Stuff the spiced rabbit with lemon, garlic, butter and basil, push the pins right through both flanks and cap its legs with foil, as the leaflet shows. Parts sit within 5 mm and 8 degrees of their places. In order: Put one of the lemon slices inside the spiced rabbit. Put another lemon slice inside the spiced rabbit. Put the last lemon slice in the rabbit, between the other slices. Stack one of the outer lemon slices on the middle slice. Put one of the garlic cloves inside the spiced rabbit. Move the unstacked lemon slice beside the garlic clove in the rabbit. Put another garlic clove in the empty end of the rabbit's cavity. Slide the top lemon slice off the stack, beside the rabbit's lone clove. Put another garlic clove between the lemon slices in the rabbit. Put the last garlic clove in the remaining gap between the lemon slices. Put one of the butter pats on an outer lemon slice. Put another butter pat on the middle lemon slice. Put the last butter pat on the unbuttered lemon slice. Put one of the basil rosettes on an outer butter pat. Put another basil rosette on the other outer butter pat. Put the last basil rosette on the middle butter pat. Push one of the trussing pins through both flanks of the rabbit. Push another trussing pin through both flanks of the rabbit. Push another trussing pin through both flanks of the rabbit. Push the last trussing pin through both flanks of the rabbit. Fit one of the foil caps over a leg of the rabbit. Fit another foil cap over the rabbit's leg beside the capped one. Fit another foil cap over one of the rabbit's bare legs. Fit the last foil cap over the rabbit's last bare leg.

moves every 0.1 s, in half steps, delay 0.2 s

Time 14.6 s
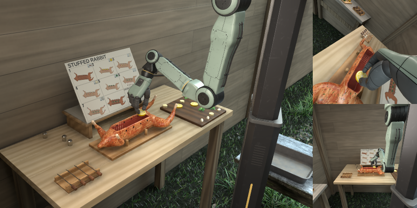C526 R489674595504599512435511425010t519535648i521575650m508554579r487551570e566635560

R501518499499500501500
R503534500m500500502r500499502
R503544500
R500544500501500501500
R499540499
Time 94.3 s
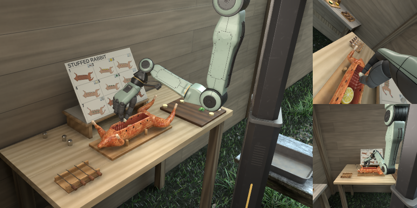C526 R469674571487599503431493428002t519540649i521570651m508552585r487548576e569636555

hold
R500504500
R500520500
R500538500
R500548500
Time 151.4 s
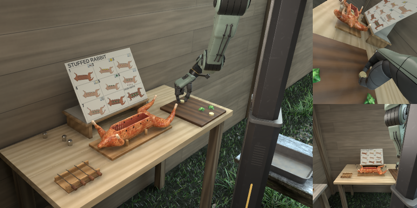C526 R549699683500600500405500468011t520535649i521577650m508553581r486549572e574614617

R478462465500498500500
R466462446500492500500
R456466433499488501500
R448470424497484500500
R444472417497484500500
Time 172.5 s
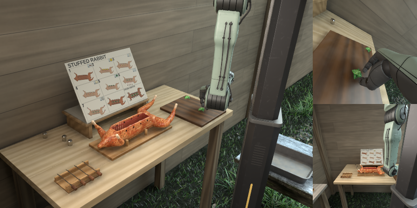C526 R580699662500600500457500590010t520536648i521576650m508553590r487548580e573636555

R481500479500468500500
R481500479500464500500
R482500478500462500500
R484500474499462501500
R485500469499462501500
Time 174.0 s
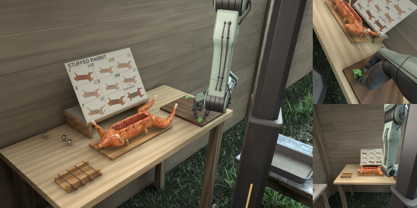C526 R571699631499600501401499516009t520536648i521576650m508553590r487548580e571636550

R498502470499476499500
R498500476500482500500
R497500480499486501500t500498500i499503500
R498500490t500494500i499506500
R500500497499498499500t500491500i499509500
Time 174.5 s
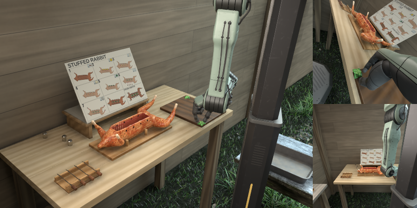C526 R570699622499600501400499494010t519535648i521576650m508553590r487548580e571636549

Rt500489500i499511500
Ri499509500
hold
hold
hold
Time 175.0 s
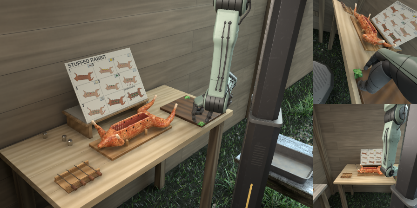C526 R570699622500600500400500493029t519523648i519590650m508553590r487548580e571636549

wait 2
R501500490500504500500
R501500482500506500500
R501500479500508500500
R499502480500508500500
R500508489
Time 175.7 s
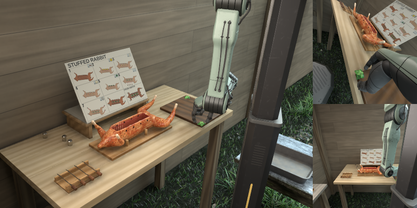C526 R570699619500600500400500498030t519523648i519590650m508553590r487548580e569635546

R500512494
hold
R500504500
Rt500502500i500498500
Rt500505500i500495500
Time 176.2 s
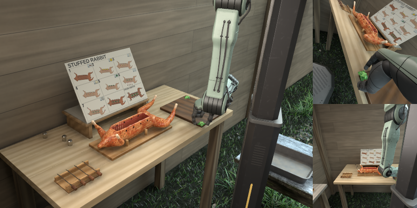C526 R570701617499600500400499499030t519523648i519590650m508553590r487548580e569635544

Ri500495500
Ri500495500
Rt500503500i500495500
Rt500499501i500499500
Rt500502500i500496499m500500499r500500499
Rm500500496r500500497
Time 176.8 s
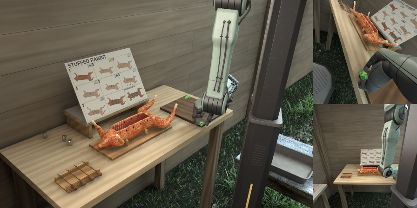C526 R570701617500600500400500499022t519527648i520585650m508553589r487548580e569635544

Rt501505499i501495499r500500496
Rm500500496
Rt500505499m500500497r500501497
Rm500500497
Rr500501498
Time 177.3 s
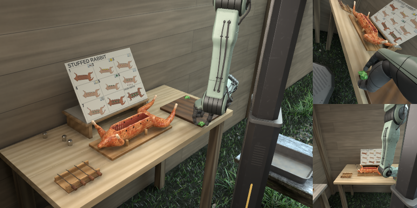C526 R570701617500600500400500499021t520527649i520583650m508553585r487548576e569635544

R500498500
R500490500
R500480500
R496466499
R486454495499496501500
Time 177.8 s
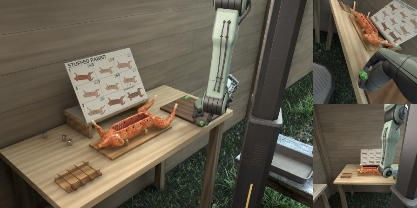C526 R570699617500600500400500499021t519528648i520583650m508553583r487550573e568635544

R461448486500488503500
R436448475500482506500
R416452467500480506500
R406456463500478506500
R404462462499476507500
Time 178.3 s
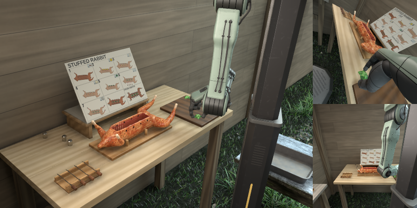C526 R560686613498600500401498490021t519528648i520583650m508553582r487550573e569634538

R406468463499478510500
R408474463499478510500
R408478463497478509500
R408480463497478509500t501503500
R410484462497478509500
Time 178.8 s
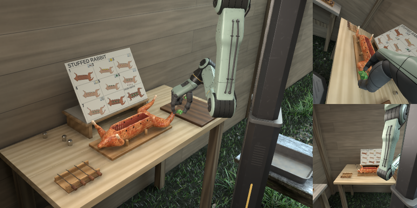C526 R534677603494600499405494468021t519528648i520583650m508553582r487550573e576634534

R410488462497478509500
R410490462497478509500
R407492459499478507500
R402494455499478507500
R400496455497478509500
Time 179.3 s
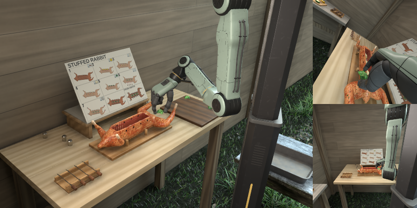C526 R508673592490599496415489449021t520527649i520583650m508553582r487550573e580635543

R398498454496478507500
R400498452496478507500
R402498452496480507500
R411500457496482507500
R430500467497486506500
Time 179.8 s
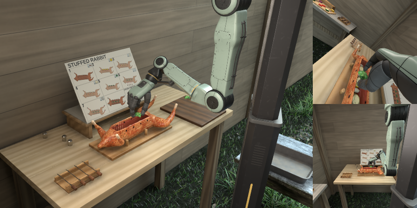C526 R481672579488599492428486432021t520527649i520583650m508553582r487550573e570636556

R453498477496490504500
R477498489
R494500497
hold
R500500500501500501500
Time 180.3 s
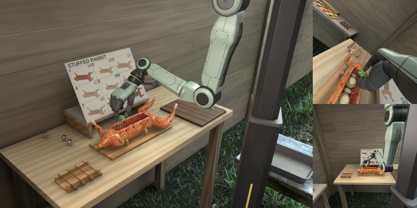C526 R467672573486598488435482426021t520527649i520583650m508553582r487550573e563635560

hold
hold
R504524496
R510548493
R508556494
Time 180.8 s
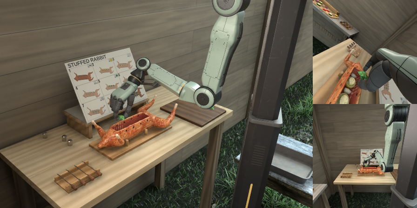C526 R467673573485598489435482426021t520527649i520583650m508553582r487550573e564635559

R503552497
R500540500
R500526500i500498500
R500514500t500501500i500499500
Rt500499500i500501500
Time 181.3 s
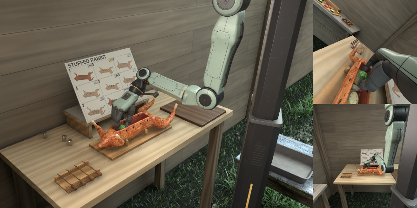C526 R469686571486598489435482426021t520527649i520583650m508553582r487550573e565635558

hold
Rt500499500i500501500
Rt500499500i500501500
Rt500497500i500503500
Rt500497500
Rm500500502r500499502
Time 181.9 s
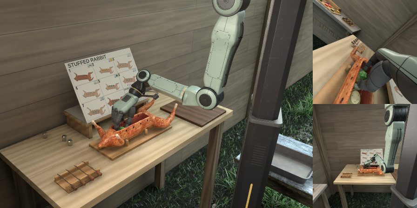C526 R468687571485598489435482426024t520526649i520585650m508553582r487550573e566635558

Ri500501500m500500504r500499504
hold
Ri499502500
hold
hold
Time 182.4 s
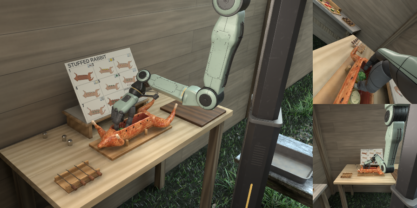C526 R469687572485598489435482426028t520523649i520588650m508553586r487549577e566635558

R500500500
R500490500
R500472500
R501452501500502500500m500500501
R504440504500506500500m500500502r500500501
R523444516500516497500t500504500i500496500m500500503r500500502
R552458535501528496500t500508500i501493500r500500502
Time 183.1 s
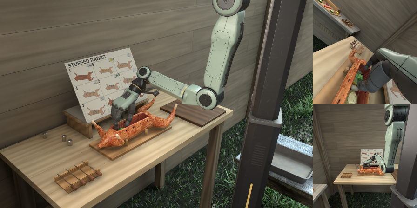C526 R469679572485598489434482427029t520523649i519589650m508553587r487549577e566635558

R575472549501536496500t500511500i501490500
R587480557501536496500t500503500i501496500
R591486561501534496500t500503499i500496499m500500498r500500499
R590490562501532496500i500499500m499500500r500500501
R588492564503530494500t500504500i500496500
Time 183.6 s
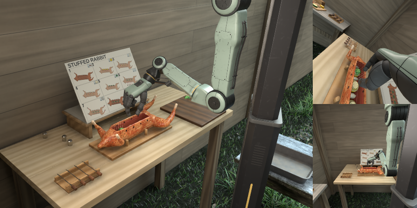C526 R486669584485599494416484448016t520532649i520581650m508552589r487549579e579635547

R585496564501530493500r500500501
R585498561501530493500t500499500i500499500m500500501
R585498564501528493500t500503499i500496499m500500499r500500498
R585502564501528493500t500501500i500499500m500500501r500500499
R587504565501530493500t500503500i500497500m500500499r500500499
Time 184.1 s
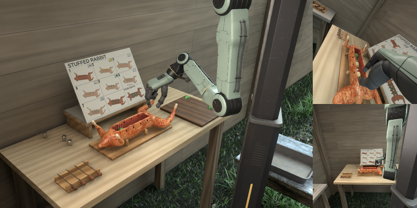C526 R510667601487599498404487475012t520534648i521578650m508552589r487549580e579634538

R588506567501532493500m500500497r500500497
R588510569501532493500t500499500i500501500m500500501r500500501
R587512571501530493500t500499500i500501500m500500502
R587514571498530493500
R586516570498530493500
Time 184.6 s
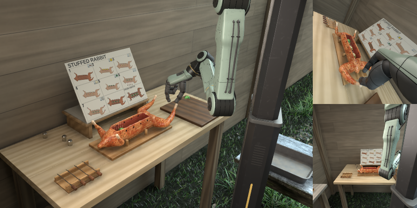C526 R534669620490600502401490503008t520536648i521576650m508552588r487548578e573635541

R584518571500530494500
R583520572500530494500
R583522572500530494500
R583524572500530494500
R581526574500530494500
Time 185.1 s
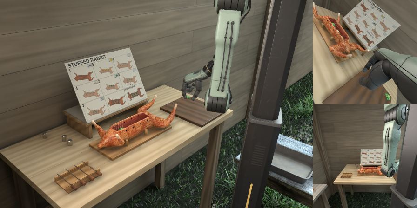C526 R558673639494600502405494531009t520536648i521576650m508552590r487549580e573636553

R583526575500530494500
R581526574498530496500
R580526573498528496500
R577526570498528496500
R570524563498524496500
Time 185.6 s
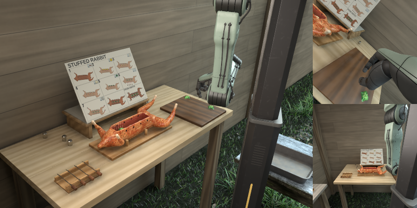C526 R580680659497600501418497557009t520536648i521576650m508552590r487549580e579634568

R555520549501520496500
R535512533501514496500
R516504515
hold
hold
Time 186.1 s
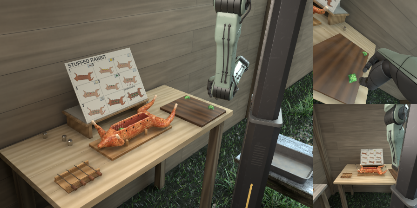C526 R595685672499600500429500570009t520536648i521576650m508552590r487549580e584632577

R500524500
R500548500
R501552499
R500546497
R496536493
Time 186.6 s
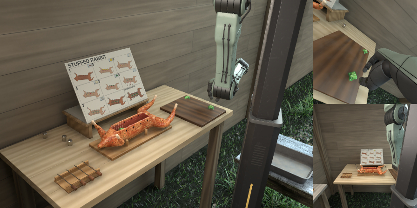C526 R595692672500600500429500570009t520536648i521576650m508552590r487549580e584632577

R490524485500496500500
R482512469500488500500
R476504455500480500500
R473500447501472501500
R470500441500470500500t500503499i500497499m500500498r500500498
